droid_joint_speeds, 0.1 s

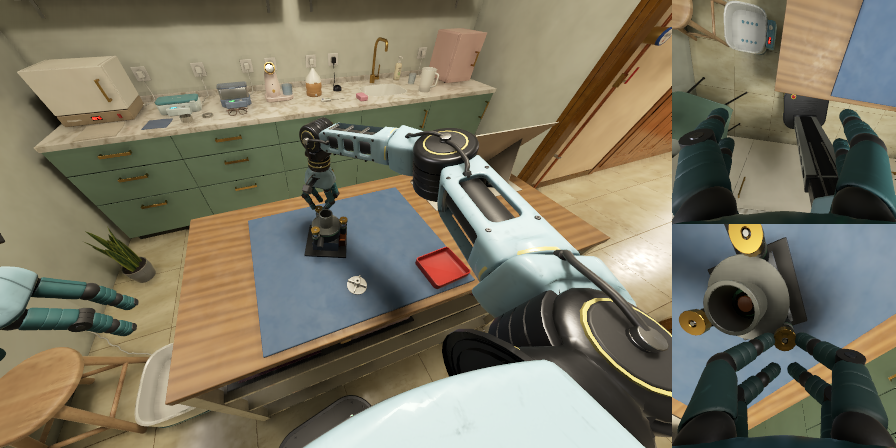R joints 94 29 -107 54 -78 80 163, 612 -249 117, 0 0 -100, 76 65 0, 19, tips 19 -16 131, 19 19 131, -19 12 129, -19 -12 129. L joints 130 63 -104 126 -63 98 -27, 352 213 296, 0 0 -100, 0 -100 0, 112, tips 19 66 131, 19 -66 131, -19 -66 131, -19 66 131. Torso joints 744. Base. Head -28 47. Camera 124 -38 585, 60 -33 -73, -47 -88 0

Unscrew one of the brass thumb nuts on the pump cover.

[-0.05, -0.12, 0.09, -0.15, -0.04, 0.05, -1.62, 0.98, 0.000, 0.015, -0.009, 0.000, -0.022, -0.013, 0.000, -0.021, -0.010, 0.000, 0.021, -0.010, 0.00, 0.01, 0.00, 0.01, 0.00, 0.00, 0.00, 0.00, 0.000, 0.000, 0.000, 0.000, 0.000, 0.000, 0.000, 0.000, 0.000, 0.000, 0.000, 0.000, 0.000, 0.000, 0.000, 0.00, 0.00, 0.00]
